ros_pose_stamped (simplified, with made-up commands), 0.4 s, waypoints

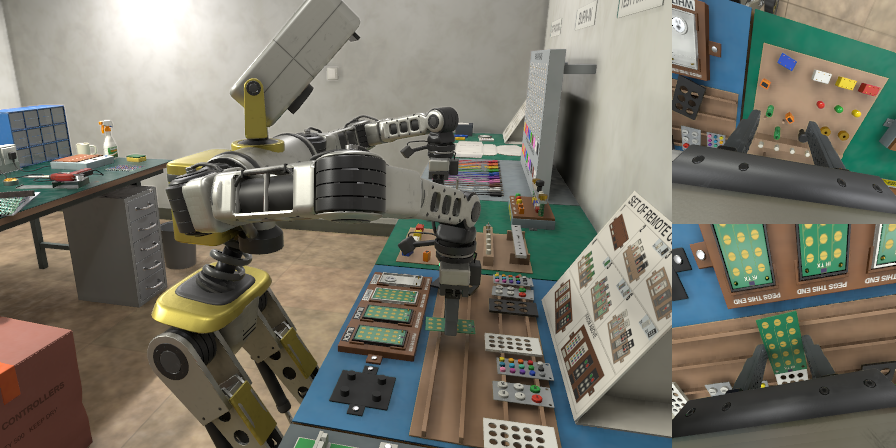R 433 -55 851, 0 0 -100, -15 99 0, 49. L 341 385 945, 0 0 -100, -8 100 0, 63. Base. Camera 518 -908 1300, -32 90 -30, 94 33 -1
right_pose: {position: {x: 0.4335, y: -0.0549, z: 0.8506}, orientation: {x: 0.074, y: -0.997, z: -0.001, w: 0.000}}
right_gripper: {position: 0.0488}
left_pose: {position: {x: 0.3408, y: 0.3852, z: 0.9445}, orientation: {x: -0.042, y: 0.999, z: 0.000, w: 0.001}}
left_gripper: {position: 0.0633}
base: {forward: 0.0000, left: 0.0000, turn_left: 0.000}

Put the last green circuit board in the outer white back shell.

right_pose: {position: {x: 0.3521, y: 0.0759, z: 0.8680}, orientation: {x: 0.049, y: -0.999, z: 0.001, w: -0.001}}
right_gripper: {position: 0.0469}
left_pose: {position: {x: 0.3408, y: 0.3854, z: 0.9444}, orientation: {x: -0.041, y: 0.999, z: 0.000, w: 0.000}}
base: {forward: 0.0001, left: 0.0000, turn_left: -0.001}
